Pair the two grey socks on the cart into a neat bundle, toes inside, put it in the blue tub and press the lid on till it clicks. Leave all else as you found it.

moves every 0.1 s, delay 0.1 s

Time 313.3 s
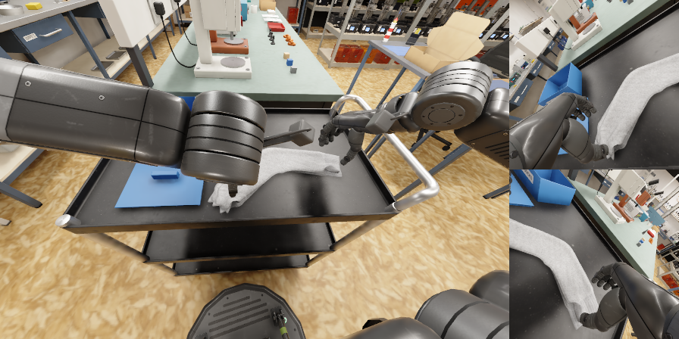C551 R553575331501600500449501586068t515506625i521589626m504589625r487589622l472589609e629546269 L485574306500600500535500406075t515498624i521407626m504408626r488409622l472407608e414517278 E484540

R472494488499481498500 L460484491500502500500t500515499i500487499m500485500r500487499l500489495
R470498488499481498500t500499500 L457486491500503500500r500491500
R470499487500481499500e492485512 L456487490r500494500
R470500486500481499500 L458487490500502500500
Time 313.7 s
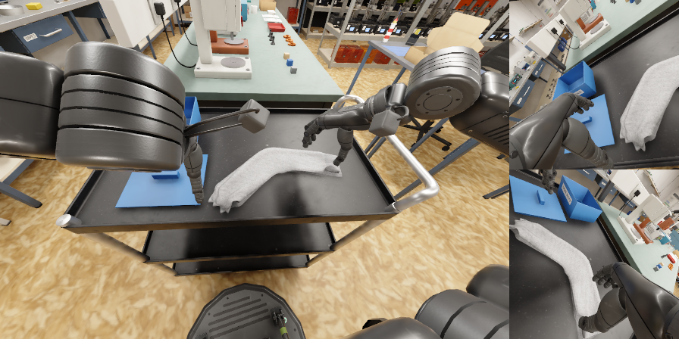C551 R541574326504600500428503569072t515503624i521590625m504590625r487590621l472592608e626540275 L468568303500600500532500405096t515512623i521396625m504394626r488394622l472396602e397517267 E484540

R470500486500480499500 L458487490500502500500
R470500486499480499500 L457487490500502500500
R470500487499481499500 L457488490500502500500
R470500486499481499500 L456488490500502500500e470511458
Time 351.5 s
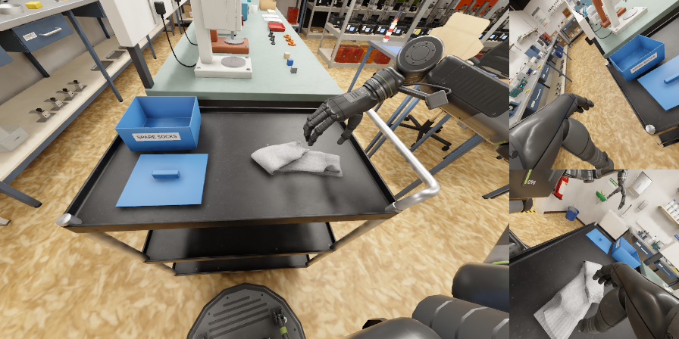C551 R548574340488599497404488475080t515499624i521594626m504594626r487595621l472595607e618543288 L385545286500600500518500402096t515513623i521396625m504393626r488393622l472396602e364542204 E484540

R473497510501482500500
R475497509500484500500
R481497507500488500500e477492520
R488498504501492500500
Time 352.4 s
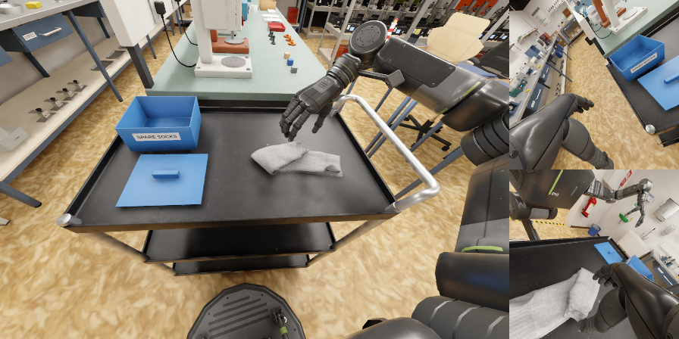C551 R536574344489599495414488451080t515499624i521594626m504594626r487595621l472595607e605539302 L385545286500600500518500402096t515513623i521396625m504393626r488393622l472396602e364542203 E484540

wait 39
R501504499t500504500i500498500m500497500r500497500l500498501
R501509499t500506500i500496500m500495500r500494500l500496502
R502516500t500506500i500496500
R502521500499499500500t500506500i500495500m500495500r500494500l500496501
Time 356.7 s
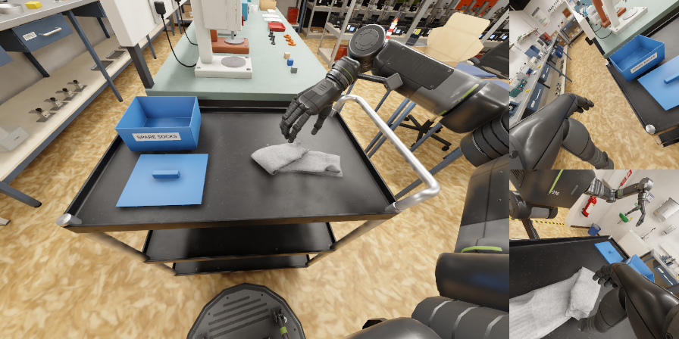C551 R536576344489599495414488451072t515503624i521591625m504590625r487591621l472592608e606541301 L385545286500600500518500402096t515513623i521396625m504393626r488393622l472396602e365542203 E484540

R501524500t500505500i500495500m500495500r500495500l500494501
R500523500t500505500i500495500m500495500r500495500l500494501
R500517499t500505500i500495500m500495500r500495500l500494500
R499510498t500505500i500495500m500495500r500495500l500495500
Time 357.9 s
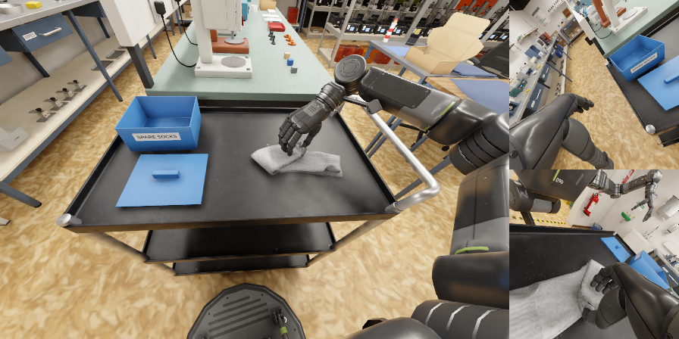C551 R534589343489599493414488450038t515519624i521573626m504571626r487572621l472573609e605545302 L385545286500600500518500402096t515513623i521396625m504393626r488393622l472396602e364542203 E484540

R498499498t500504500i500495500m500494500r500495500l500495500e499495500
R498500498t500504500i500494500m500494500r500495500l500495500e499495500
R497499497t500504500i500494500m500494500r500495500l500495500e500499500
R497500497t500504500i500494500m500494500r500495500l500495500
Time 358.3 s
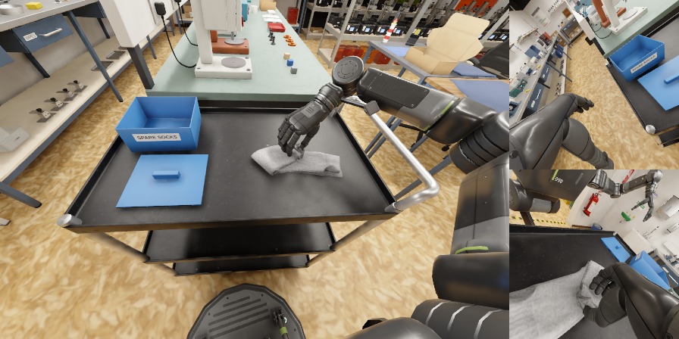C551 R533589343489599494414488450027t515523624i521567626m504564626r487566621l472567609e605544302 L385545286500600500518500402096t515513623i521396625m504393626r488393622l472396602e364542203 E484540

R498499498t500505500i500494500m500494500r500495500l500494500
R498499498t500505500i500494500m500494500r500495500l500494500
R498499497t500505500i500494500m500494500r500495500l501494500
R497500497t500505500i500494500m500494500r500495500l501494500
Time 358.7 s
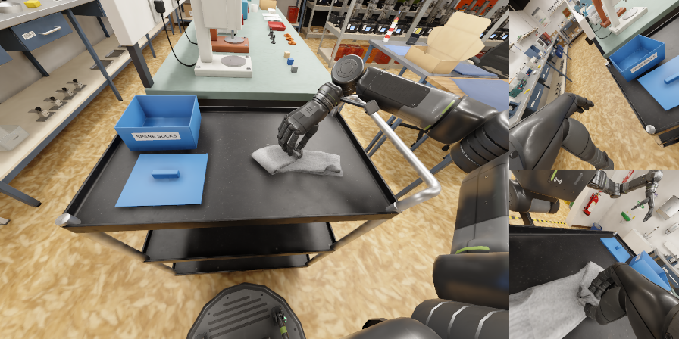C551 R532588342489599493414488450015t515528624i521560626m504557626r487560621l472560609e605544302 L385544286500600500518500402096t515513623i521396625m504393626r488393622l472396602e365542203 E484540

R497500498t500505500i500494500m500494500r500495500l500494500
R498500498t500506500i500493499m500493499r500495500l500494500
R499499498t500506500i500493499m500494499r500495500l500494500
Rt500507500i500493499r500495500
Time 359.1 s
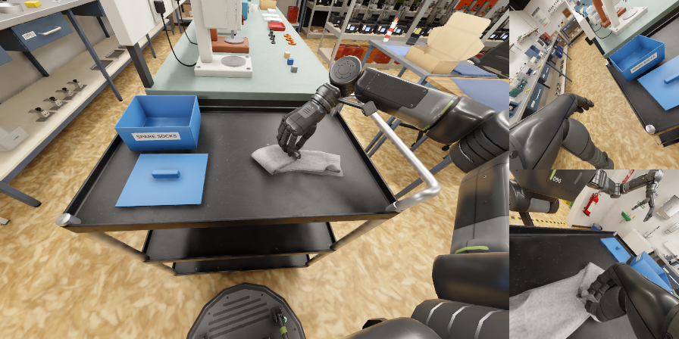C551 R531589341489599493414488450004t515532625i521553626m503550626r487554622l472553610e605544302 L385544286500600500518500402096t515513623i521396625m504393626r488393622l472396602e365542203 E484540

R500499499t500508499r500495500
Rt501515495i499492497m501495497r500496500
Rt503531488i498485494m502491495r500497500l500499500
Rt505544477i497478489m502487493
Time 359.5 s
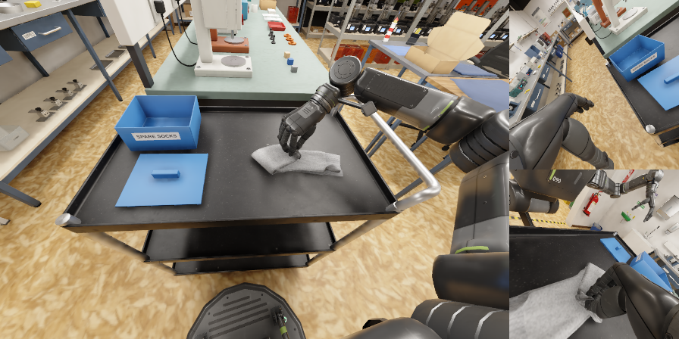C551 R530589341489599494414488450001t515533626i521549625m504549626r487548622l472549609e605544302 L385544286500600500518500402096t515513623i521396625m504393626r488393622l472396602e365542203 E484540

Rt506548473i497476487m501486492
hold
hold
Rm501485491
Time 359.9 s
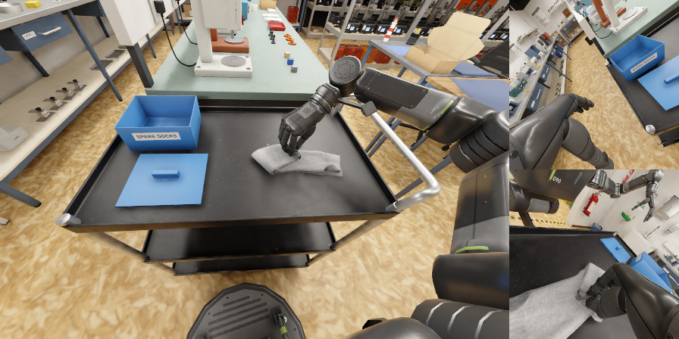C551 R530589341489599493414488450000t515536625i521551626m504549627r487547622l472549610e605544302 L385544286500600500518500402096t515513623i521396625m504393626r488393622l472396602e365542203 E484540

R500498499i497474486
R498495497501501498500
R496490495502501497500
R492484492503501495500
R488478490504502494500
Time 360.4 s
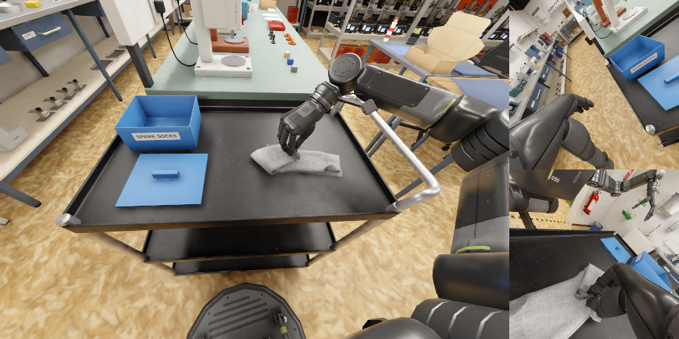C551 R529586340492600495413491451000t515536625i521551626m504549626r487547622l472549610e605542302 L385544286500600500518500402096t515513623i521396625m504393626r488393622l472396602e365542203 E484540

R483476487504502494500
R480477485502503496500e494483501
R478480483501503498500
R479483483501503499500
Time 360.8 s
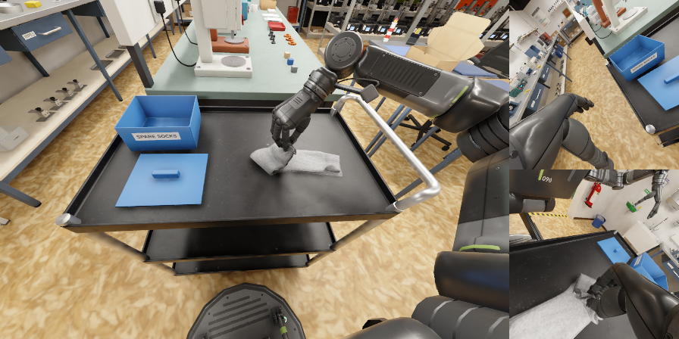C551 R522577335500600500411500454000t514536625i521551626m504549626r487547622l472549610e602536303 L385545286500600500518500402096t515513623i521396625m504393626r488393622l472396602e365542203 E484540

R484487487500503500500 L501499499
R489491492
R496495496
R500498498
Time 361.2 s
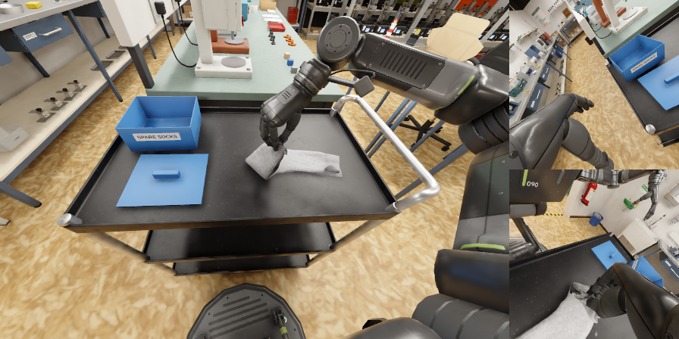C551 R515573330500600500410500456000t514536625i521551626m504549626r487547622l472549610e600534304 L385545286500600500518500402096t515513623i521396625m504393626r488393622l472396602e365542203 E484540

R501499499
hold
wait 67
R504501499500502501500
R508504500499504502500
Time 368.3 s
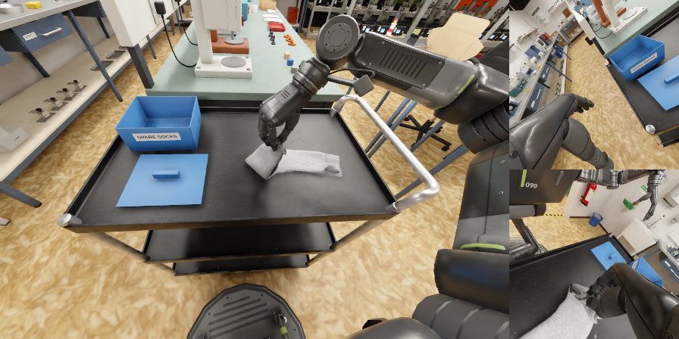C551 R515573330500600500410500457000t514536625i521551626m504549626r487547622l472549610e601534304 L385545286500600500518500402096t515513623i521396625m504393626r488393622l472396602e365542203 E484540

R514509500499506504500
R518513500498507505500
R519515500498507505500
R517516500498507504500
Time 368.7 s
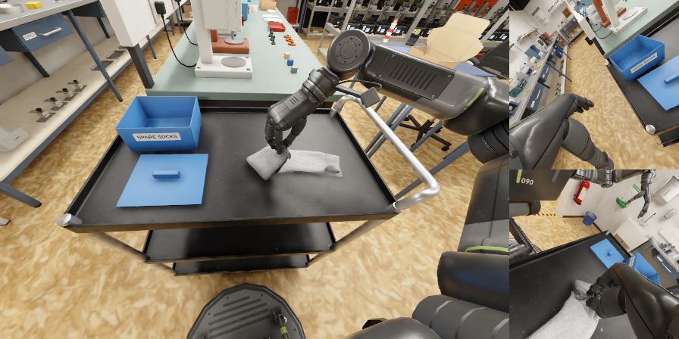C551 R521577331494600498407494465000t514537625i521551626m504549627r487547622l472549610e609539299 L385545286500600500518500402096t515513623i521396625m504393626r488393622l472396602e365542203 E484540

R514517500499506502500
R511516500500504501500e510506491
R507512500500502501500e506501494
R505507500500501501500e504501496
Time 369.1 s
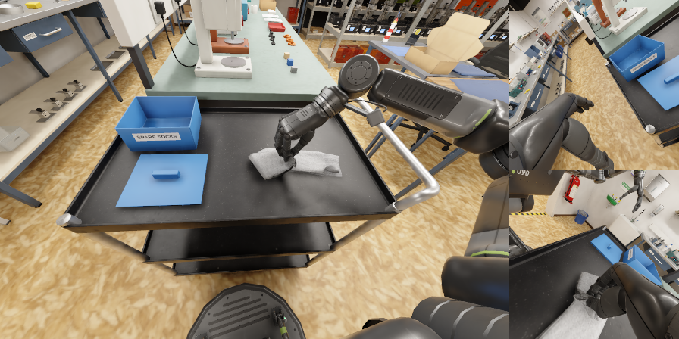C551 R526584331491600497404490472000t514537625i521551626m504549627r487547622l472549610e613542295 L385545286500600500518500402096t515513623i521396625m504393626r488393622l472396602e364542203 E484540

hold
hold
hold
hold
hold
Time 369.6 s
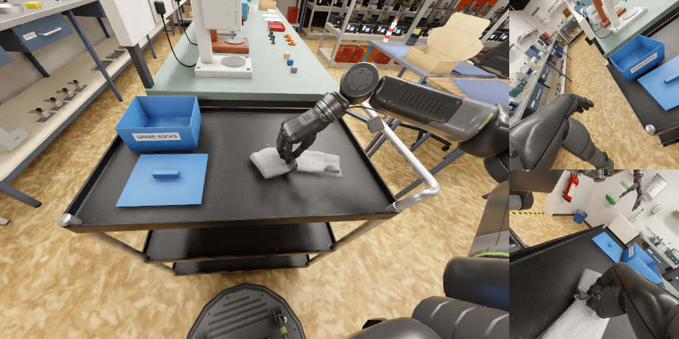C551 R527586331490599497404490473000t514537625i521551626m504549627r487547622l472549610e614542294 L385544286500600500518500402096t515513623i521396625m504393626r488393622l472396602e364542203 E484540

hold
R501498500t507544475
R500496500t505535482i498482491m501492494r500505501l499505501
R500495499t502510495i500502498m500510499r499517501l498514501
R500495499t501486500i500519500m500521499r500525500l500525500
R501495499t501480500i499522499r500518500
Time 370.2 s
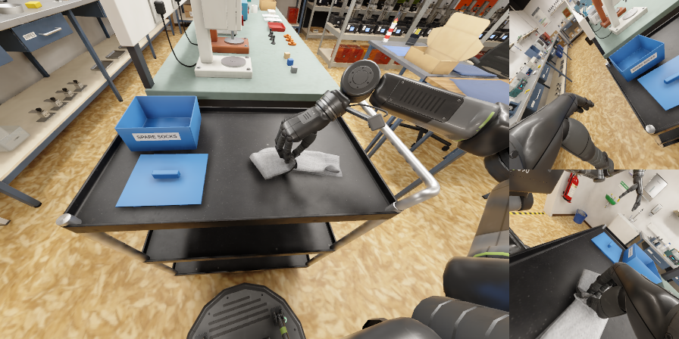C551 R527584331490599497404490473005t514538623i522557626m504559626r487561623l471562611e613542294 L385544286500600500518500402096t515513623i521396625m504393626r488393622l472396602e365542203 E484540

R501495499t501476501i499521499m500517499r501509499l501512499
Rt500489500i500510499m500508499r501506499l501506499
Rt500497500i500502500m500504500
Rt500502500r500504500
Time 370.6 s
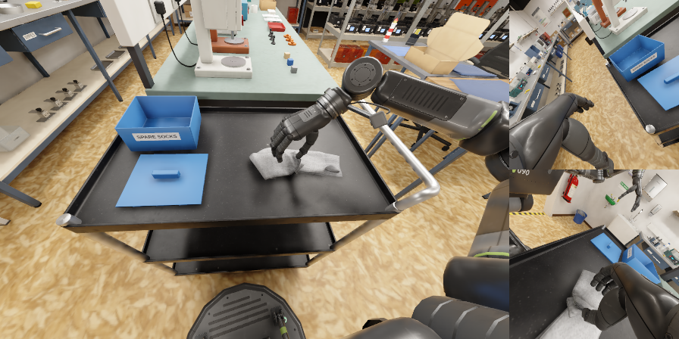C551 R527583331490599497404490473043t515518624i521576625m504575625r488573621l472576609e613542294 L385544286500600500518500402096t515513623i521396625m504393626r488393622l472396602e364542203 E484540

hold
Ri500499500
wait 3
R501498500t500499500i500501500m500501500r500501500l500502500
R506495501500501500500t500493500i500506500m500506500r500507500l500506500
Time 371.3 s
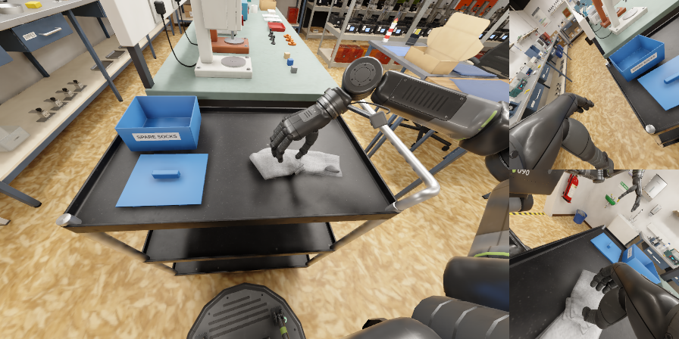C551 R527583331490599497404490473040t515519624i521575625m504575625r488575622l472576609e613542294 L385544286500600500518500402096t515513623i521396625m504393626r488393622l472396602e364542203 E484540

R512491502t500488500i500512500m500512500r500512500l500512500
R516485503501504498500t500485500i500514500m500514500r500514500l501512499
R517480502501507497500l501507499
R520480500501510497500
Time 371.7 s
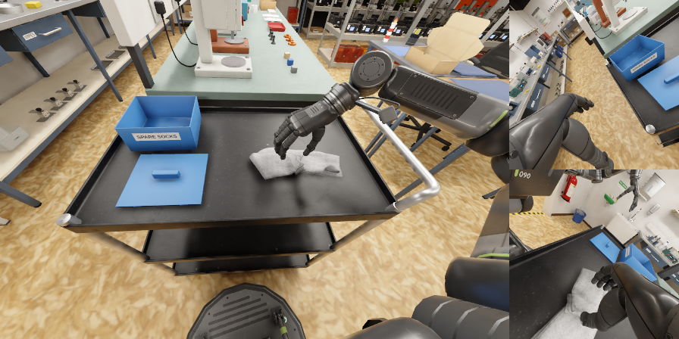C551 R532579332492600498403491477066t515507624i521587625m504587625r488588622l473589609e616541291 L385544286500600500518500402096t515513623i521396625m504393626r488393622l472396602e364542203 E484540

R526485500501512498500t500498500l500501500
R537492500500513500500
R547499499500513502500l500502500
R550502499500512503500
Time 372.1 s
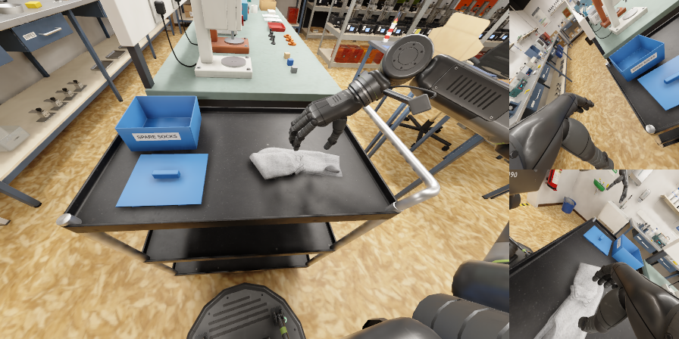C551 R545574333493600500400493494072t515503624i521590625m504590625r488590622l473591609e624544280 L385545286500600500518500402096t515513623i521396625m504393626r488393622l472396602e365542203 E484540

R547503499500511504500
R535502499500509503500
R523501499499506501500
R511500499
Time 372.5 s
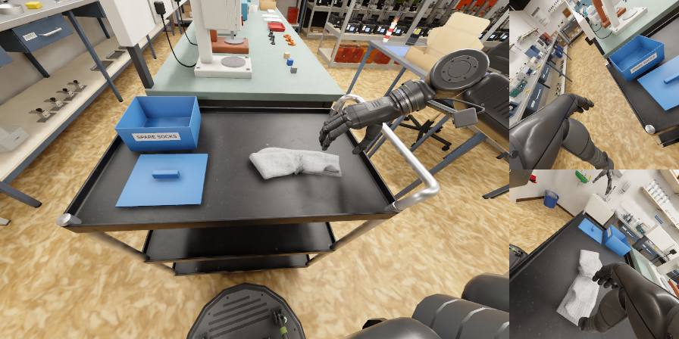C551 R561575332488599501401488509072t515503624i521590625m504590625r488590622l473590609e630549269 L385544286500600500518500402096t515513623i521396625m504393626r488393622l472396602e364542204 E484540

R503499500500501500500
R500499500
hold
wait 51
R500503499t500506500i500494500m500495500r500495500l499496500
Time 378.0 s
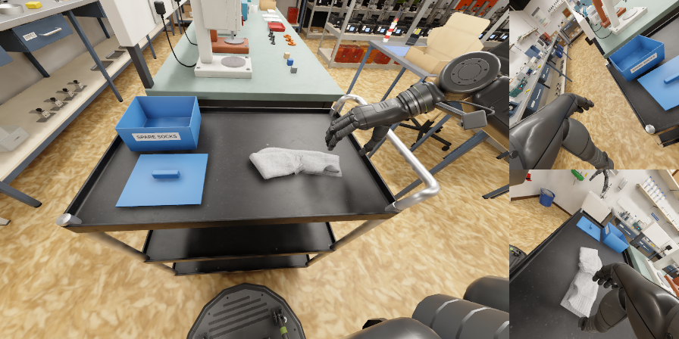C551 R563576332488599501401488510072t515503624i521590625m504590625r488590622l473590609e630549268 L385544286500600500518500402096t515513623i521396625m504393626r488393622l472396602e364542204 E484540

R499509499l499496500
R499517498t500506500i500494500m500495500r500495500l499497500
R499522498t500505500i500494500m500495500r500495500l500501499
R499524498t500505500i500495500m500495500r500495500
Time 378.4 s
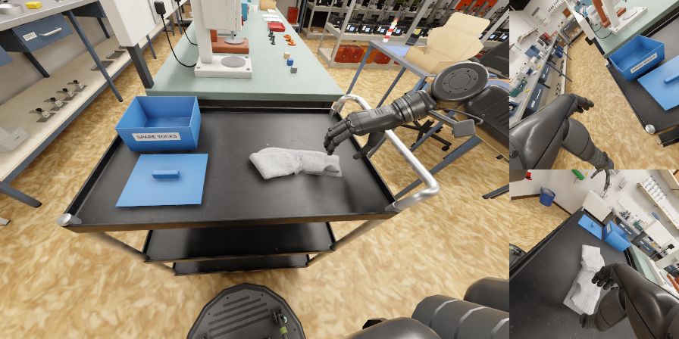C551 R563582332488599501401488510059t515509624i521583625m504584625r488585622l473583611e630550267 L385544286500600500518500402096t515513623i521396625m504393626r488393622l472396602e364542204 E484540

R499523499t500505500i500495500m500495500r500495500l499504498
R499518499t500504500i500495500m500495500r500495500l499508498
R498511499t500504500i500495500m500495500r500495500
R497505500t500504500i500495500m500495500r500495500
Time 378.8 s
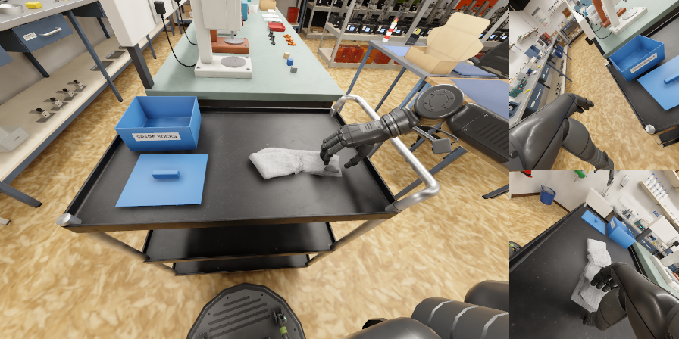C551 R562590332488599501401488510047t515515624i521576625m504578625r488578622l473588610e631551266 L385544286500600500518500402096t515513623i521396625m504393626r488393622l472396602e364542204 E484540

R497501500t500504500i500495500m500495500r500495500
R497500500t500504500i500496500m500495500r500495500
R497500500t500504500i500496500m500495500r500495500
R497500500i500496500m500495500r500495500
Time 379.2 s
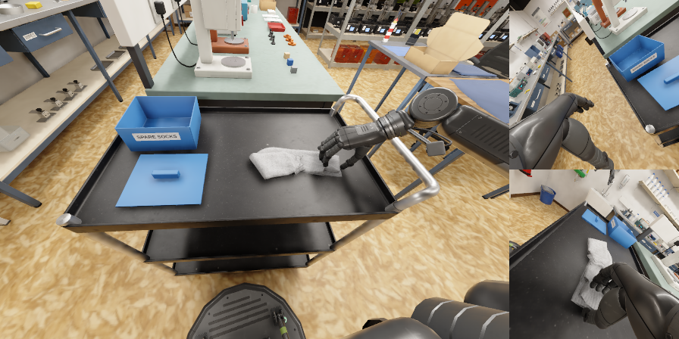C551 R561591332488599501401488510037t515519624i521571625m504572625r488572622l473590609e630551267 L385544286500600500518500402096t515513623i521396625m504393626r488393622l472396602e364542204 E484540

R497500500t500504500i500496500m500495500r500495500
R497500500i500496500m500495500r500495500
R497500500t500504500i500496500m500495500r500495500
R497500500t500504500i500496500m500495500r500495500
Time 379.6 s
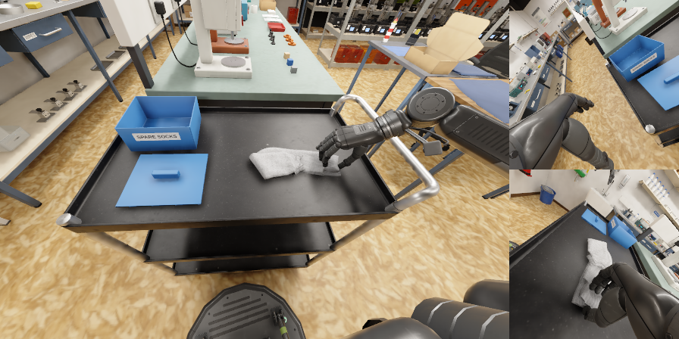C551 R560591332488599501401488510029t515522624i521566625m504566626r488566622l472590609e630551268 L385544286500600500518500402096t515513623i521396625m504393626r488393622l472396602e364542204 E484540

R497500500i500495500m500495500r500495500
R497501499t500504500i500495500m500494500r500495500
R497501499t500504500i500495500m500494500r500495500
R497501500t500504500i500495500m500494500r500494500
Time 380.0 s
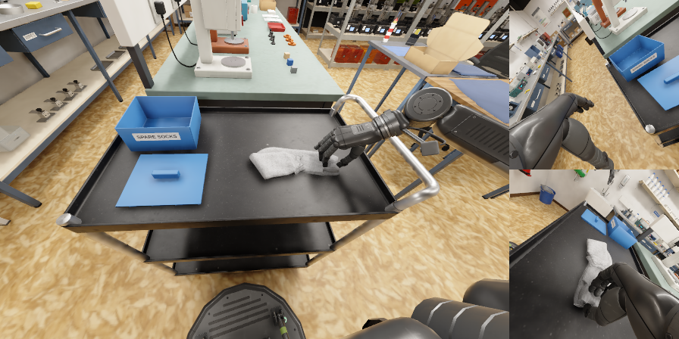C551 R559591332488599501401488510019t515526624i521560625m504559626r488560622l472590609e630551268 L385544286500600500518500402096t515513623i521396625m504393626r488393622l472396602e364542204 E484540

R496501500t500505500i500495500m500494500r500494500
R497501500t500505500i500495500m500494500r500494500
R497501500i500495500m500494500r500494500
Rt499505500i500495500m500494499r500494500
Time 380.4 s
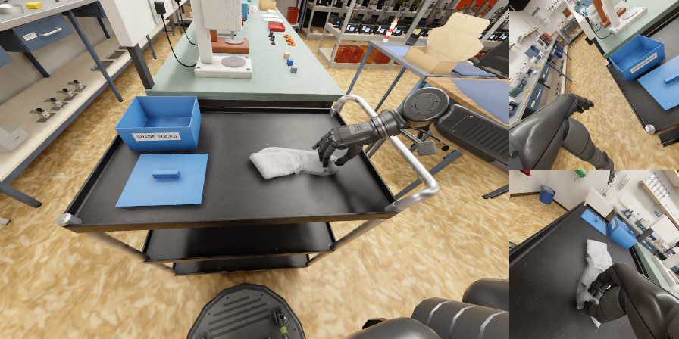C551 R557591333488599501401488510008t516530625i521554626m504552626r488553622l472590609e630550269 L385544286500600500518500402096t515513623i521396625m504393626r488393622l472396602e364542204 E484540

R499501499t499505500i500495500m500494500r500494500
Rt499505500i500495499
Rt500506500i500495499m500497500
Rt500508499m500499499
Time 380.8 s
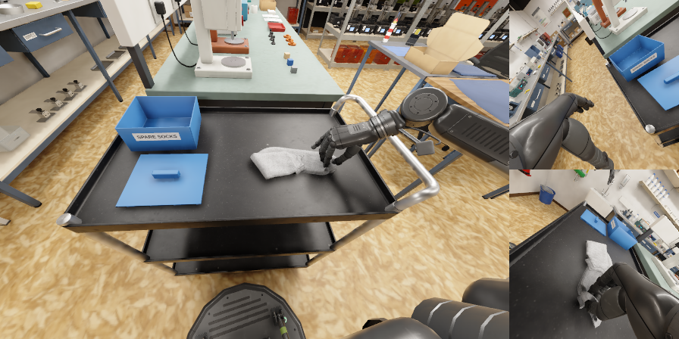C551 R557591333488599501401488510002t515532625i521550626m504548626r488547622l472590609e630550269 L385544286500600500518500402096t515513623i521396625m504393626r488393622l472396602e364542204 E484540

Rt501511497i500495498m500496498
Rt503528489i498486494m501492496l500499500
Rt505542478i497478489m501487493l500498501
Rt507546474i498476487m502487492l500498501
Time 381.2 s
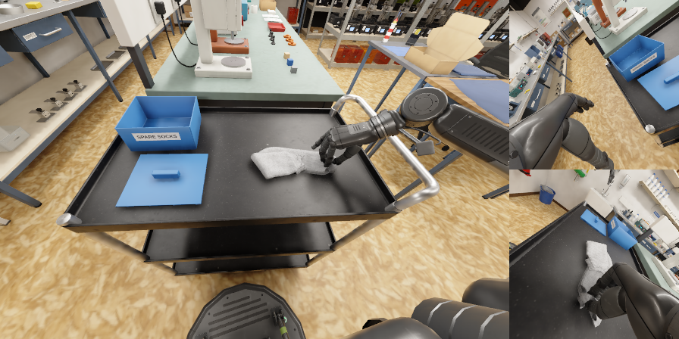C551 R557591333488599501401488510000t514534625i518549625m505548626r488547622l472589609e630550269 L385544286500600500518500402096t515513623i521396625m504393626r488393622l472396602e364542204 E484540

Rt507546474l500497501
R500500499m501487492l500499500
R497495499500500498500
R492488499500500496500
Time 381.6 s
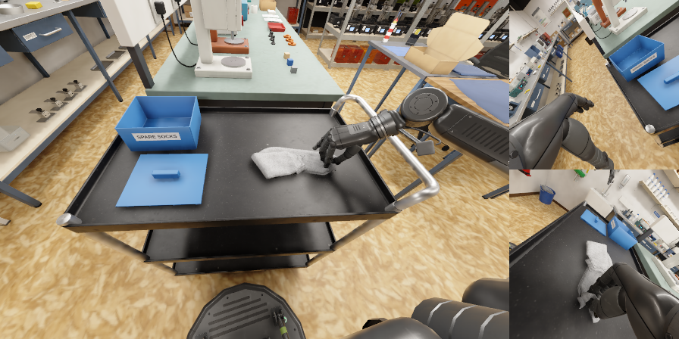C551 R556590332489599501401489510000t515537624i521550626m503547625r488546622l472585610e629550270 L385544286500600500518500402096t515513623i521396625m504393626r488393622l472396602e364542204 E484540

R486478498500499495500
R482471497499499494500e491486518 Le501500500
R477469497499497493500e488483523
R473472497500494493500e484481527
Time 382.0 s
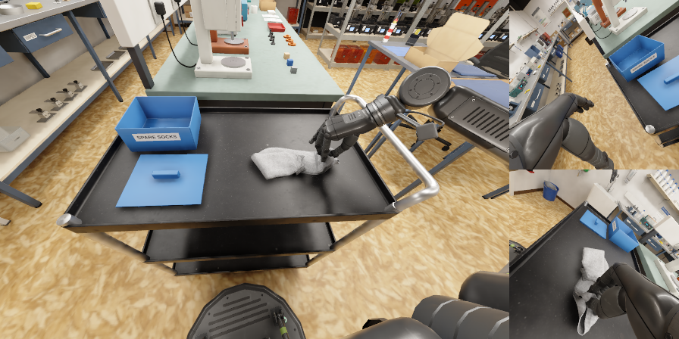C551 R549580332497600500400497508000t515537624i521550626m503547625r488546622l472585610e626546277 L385545286500600500518500402096t515513623i521396625m504393626r488393622l472396602e364543204 E484540

R470478496500489494500i496474486e481482530
R468482495500485496500e478482529
R466489495500483496500e474484530
R465496495501483497500e472485528
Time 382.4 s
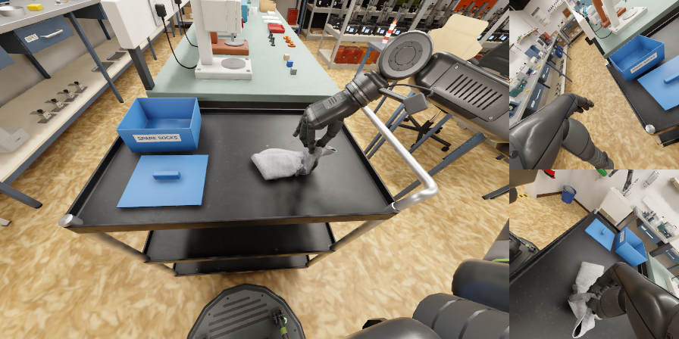C551 R536573331505600501401505488000t515537624i522550626m503547625r488546622l472585610e617539290 L385545286500600500518500402096t515513623i521396625m504393626r488393622l472396602e364543204 E484540

R465503495501483497500
R466508494501485497500
R469512495501488498500
R473515496501491499500
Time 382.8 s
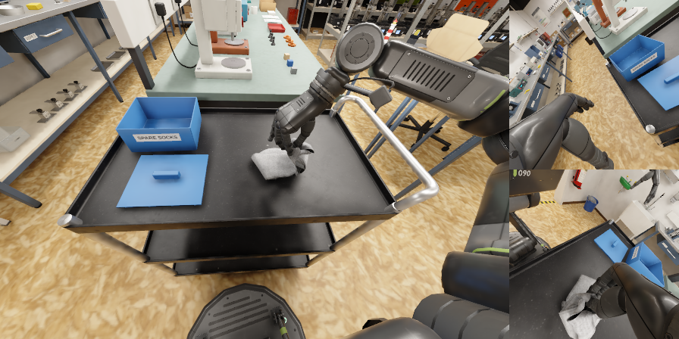C551 R522576329509600503406510467000t515537624i522550626m503547625r488546622l472585610e606535300 L385545286500600500518500402096t515513623i521396625m504393626r488393622l472396602e365543204 E484540

R477516496e482499514
R482515496500499500500
R487511497500500500500
R493506498
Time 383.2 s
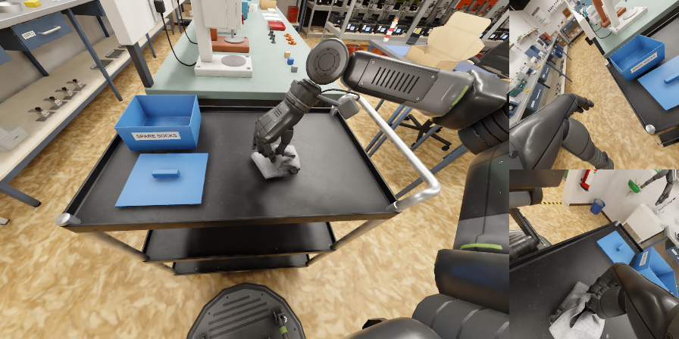C551 R514582327510599504408511463000t515537624i522550626m503547625r488546622l472585610e600534304 L385544286500600500518500402096t515513623i521396625m504393626r488393622l472396602e365542204 E484540

hold
hold
R501499500
hold
hold
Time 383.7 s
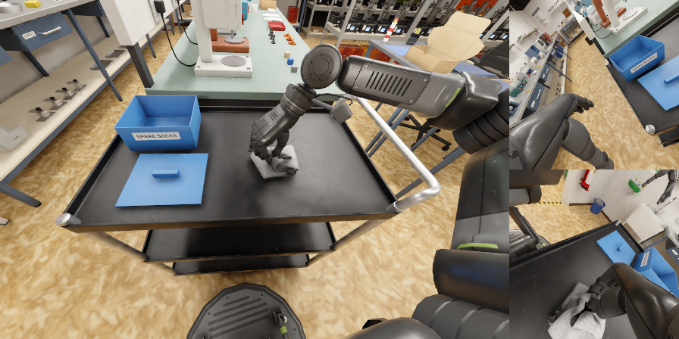C551 R513583327510599504408510463000t515537624i522550626m503547625r488546622l472585610e599535305 L385544286500600500518500402096t515513623i521396625m504393626r488393622l472396602e365542204 E484540

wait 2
R501498499
R501496499t504534482i497482491m501494495r499505500l500501500
R501495499t501509495i499502499m500511500r498519503l501492501
R501495500t500487500i500519500m500522500r498527502l500492499
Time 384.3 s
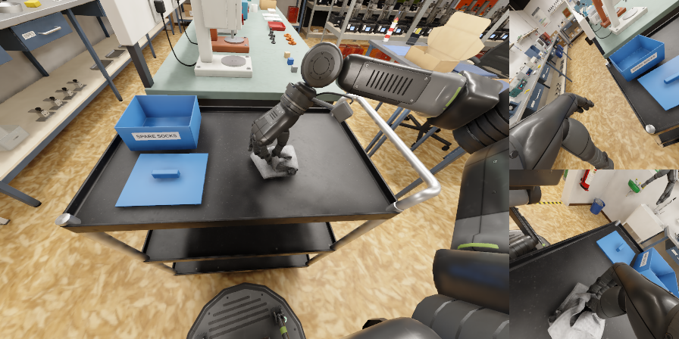C551 R513582327510599504408510463000t515539623i522552626m502550625r487552622l472584611e599534305 L385544286500600500518500402096t515513623i521396625m504393626r488393622l472396602e365542204 E484540

R501495500t500480501i499523499m501524501r499521501l501489499
R500495499t500475502i499522499m502519500r501509498l500498498
Rt500488501i499511500m501509500r501505498
Rt500497500i500502500m501502500
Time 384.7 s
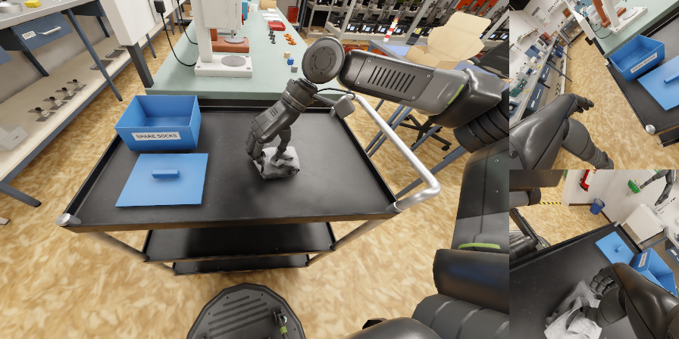C551 R513580327510599504408510463043t515518624i521576625m504575625r487572622l472576609e599534305 L385544286500600500518500402096t515513623i521396625m504393626r488393622l472396602e365542204 E484540

hold
hold
Rt500501500
hold
R502499500
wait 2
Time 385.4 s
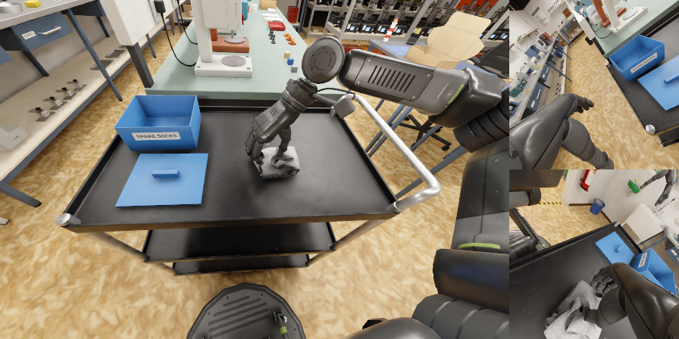C551 R513580327510599504408510463040t515519624i521575625m504574626r487575622l472577609e599534305 L385544286500600500518500402096t515513623i521396625m504393626r488393622l472396602e365542204 E484540

hold
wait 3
R495496498
R490490498500500501500 L501499499500499500500
R492480498499501504500 L503499500500497500500
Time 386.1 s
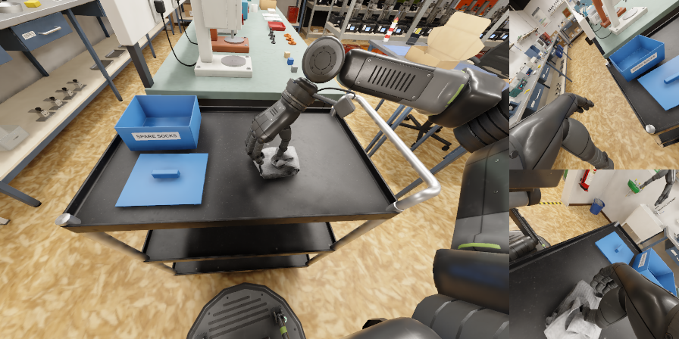C551 R511579327510599504408510463040t515519624i521575625m504574626r487575622l472577609e597533306 L385544286500600500518500402096t515513623i521396625m504393626r488393622l472396602e364542204 E484540

R498472499498502506500e502493496 L507500501500495500500e501495502
R509470501498505506500e512494491 L518502504500494500500
R519474502498510505500e519497485 L530504508500495500500
R524482502498514504500 L542508513
